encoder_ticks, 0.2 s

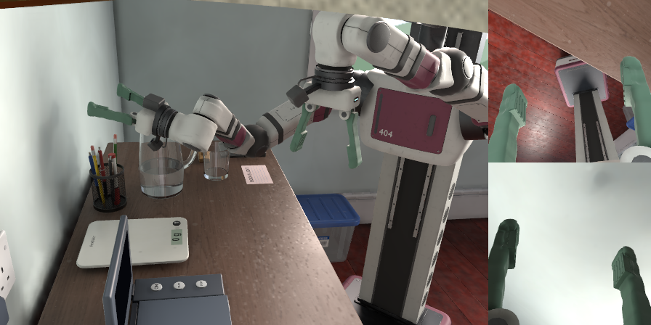R joints 52 32 78 120 72 46, 629 -490 289, 36 -90 26, 93 34 -11, 100. L joints 112 5 8 -156 115 -157, 526 -22 263, 0 0 -100, 0 -100 0, 100. Torso joints 586. Camera 1193 287 555, -74 -54 -40, -60 80 3
2637,2412,2937,3409,2865,2574,100,3328,2103,2143,271,3353,258,100,586

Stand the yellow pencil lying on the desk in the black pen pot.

done
